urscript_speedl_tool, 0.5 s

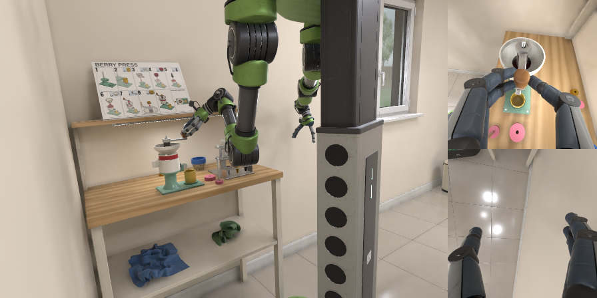R 521 280 1716, -21 98 1, -67 -15 73, 126, tips 0 -75 146, 12 74 147, -12 74 147. L -187 126 1161, -66 62 -41, -52 1 85, 16, tips 0 16 144, 12 -17 146, -12 -17 146. Base. Camera 1255, -1 18 98, 100 7 0

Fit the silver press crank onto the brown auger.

speedl(in_tool([0.000, 0.001, 0.000, 0.00, 0.00, 0.00]), a=5) # right
rq_move(0) # right
set_thumb([0.000, 0.000, 0.000]) # right
set_index([0.000, 0.000, 0.000]) # right
set_middle([0.000, 0.000, 0.000]) # right
speedl(in_tool([0.011, -0.069, 0.015, -0.03, 0.00, -0.01]), a=5) # left
rq_move(252) # left
set_thumb([0.000, 0.021, 0.012]) # left
set_index([0.000, -0.014, 0.006]) # left
set_middle([0.000, -0.014, 0.006]) # left
set_base([0.000, 0.000, 0.000])
